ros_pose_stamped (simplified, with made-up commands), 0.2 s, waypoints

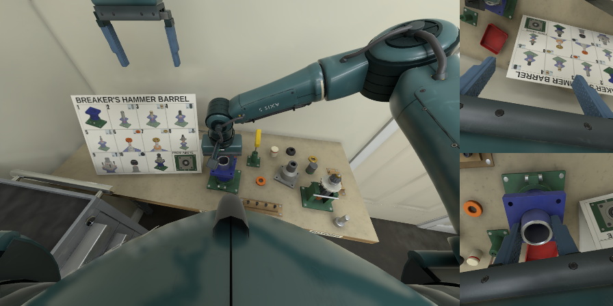R 422 23 120, 11 0 -99, 0 100 0, 41. L 498 184 408, 0 0 -100, 0 100 0, 110. Base. Head 0 50. Camera 105 0 544, 64 0 -76, 0 -100 0
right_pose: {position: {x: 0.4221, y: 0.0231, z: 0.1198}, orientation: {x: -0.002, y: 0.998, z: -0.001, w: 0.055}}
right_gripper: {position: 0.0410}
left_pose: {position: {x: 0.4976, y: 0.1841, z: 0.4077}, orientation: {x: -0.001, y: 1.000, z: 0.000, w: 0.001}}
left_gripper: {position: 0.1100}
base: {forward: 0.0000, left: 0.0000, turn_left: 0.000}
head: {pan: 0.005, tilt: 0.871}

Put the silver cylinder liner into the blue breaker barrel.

right_pose: {position: {x: 0.4202, y: 0.0231, z: 0.1038}, orientation: {x: -0.003, y: 0.999, z: 0.000, w: 0.048}}
right_gripper: {position: 0.0314}
left_pose: {position: {x: 0.4989, y: 0.1845, z: 0.4072}, orientation: {x: -0.001, y: 1.000, z: 0.000, w: 0.000}}
head: {pan: 0.004, tilt: 0.869}
